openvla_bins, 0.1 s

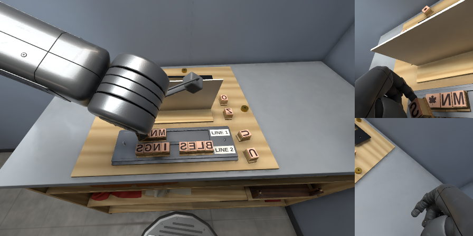R 439 -47 242, 2 63 78, -5 -77 63, 25, tips 15 19 124, 15 75 125, 7 43 74, -10 40 66, -22 39 59. L -98 29 374, -4 66 75, 51 66 -55, 14, tips 15 -27 124, 15 -67 125, 7 -45 63, -11 -43 56, -22 -42 51. Base. Head 7 42. Camera 1272, -2 -63 -77

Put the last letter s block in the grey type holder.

128 128 128 128 128 128 67 128 128 128 128 128 128 128 128 128 128 128 128 128 128 128 142 131 126 129 142 141 0 128 128 128 128 128 128 128 128 128 128 128 128 128 128 128 128 128 128 128 128
